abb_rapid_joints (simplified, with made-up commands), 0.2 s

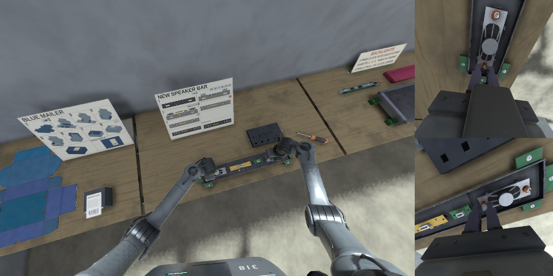R joints 9 24 3 66 -63 -64 -127, 426 -402 54, 0 0 -100, 0 -100 0, 17. L joints 7 0 -40 76 -31 -80 -9, 350 -17 53, 0 0 -100, -98 -20 1, 16. Torso joints 638. Base. Head -4 68. Camera 217 -4 946, 38 -3 -93, -7 -100 0
T_ROB_R: MoveAbsJ [9.3,24.2,3.2,66.1,-63.1,-64.0,-126.8], v10, fine, tool0;
T_ROB_R: g_MoveTo 16.7;
T_ROB_L: MoveAbsJ [7.4,-0.1,-39.6,75.7,-30.6,-80.2,-9.1], v10, fine, tool0;
T_ROB_L: g_MoveTo 16.1;
Set_torso [638.1];
Set_base [0.0,0.0,0.0];
Set_head [-4.0,67.9];

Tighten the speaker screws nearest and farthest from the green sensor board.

T_ROB_R: MoveAbsJ [9.5,24.4,2.8,65.8,-63.3,-63.5,-127.6], v10, fine, tool0;
T_ROB_L: MoveAbsJ [7.7,0.2,-40.6,75.3,-30.0,-79.7,-8.8], v20, fine, tool0;
Set_base [-0.1,0.2,0.0];
